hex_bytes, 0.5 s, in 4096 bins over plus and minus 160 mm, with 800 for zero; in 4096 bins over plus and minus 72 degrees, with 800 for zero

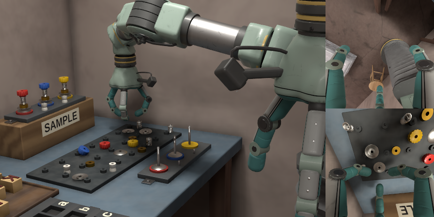R -109 413 1346, 0 100 0, -91 0 -41, 42, tips 0 -29 133, 25 14 132, -25 14 132. L 148 210 446, 0 100 0, -59 0 81, 142, tips 0 82 147, 71 -41 147, -71 -41 147. Base. Camera 468, -1 28 96, 100 2 0

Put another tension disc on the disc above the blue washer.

7FE80388E800800800B53800800800800800800800800800800800800800800800000800800800800800800800800800800800800
